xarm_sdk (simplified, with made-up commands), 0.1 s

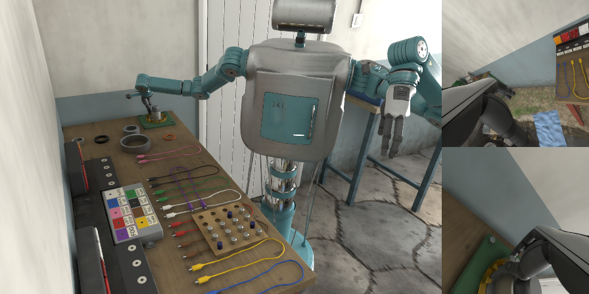R -137 -745 897, -12 14 -98, -87 -49 3, 3, tips 15 34 123, 16 60 125, 7 45 63. L 489 265 1215, 0 0 -100, -100 0 0, 96, tips 15 12 123, 21 -106 124, 4 -106 125. Base. Camera 1286 83 1578, -84 -25 -49, -30 95 3
right.set_servo_cartesian([-136.8, -745.4, 896.9, 178.1, 10.3, -60.7])
right.set_gripper_position(28)
right.move_thumb(15.1, 34.0, 123.4)
right.move_index(15.7, 59.6, 124.8)
right.move_middle(6.8, 44.7, 63.0)
left.set_servo_cartesian([489.3, 264.9, 1214.8, 180.0, 0.0, -90.0])
left.set_gripper_position(850)
left.move_thumb(15.2, 12.0, 123.1)
left.move_index(21.2, -105.7, 124.2)
left.move_middle(4.1, -106.2, 125.3)
base.move(0.0, 0.0, 0.0)

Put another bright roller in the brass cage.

right.set_servo_cartesian([-137.0, -746.0, 895.6, 178.1, 10.3, -60.7])
right.set_gripper_position(0)
right.move_thumb(16.0, 44.3, 120.1)
right.move_index(17.4, 49.0, 121.3)
right.move_middle(6.8, 44.8, 63.0)
left.set_servo_cartesian([489.3, 264.8, 1214.8, 180.0, 0.0, -90.0])
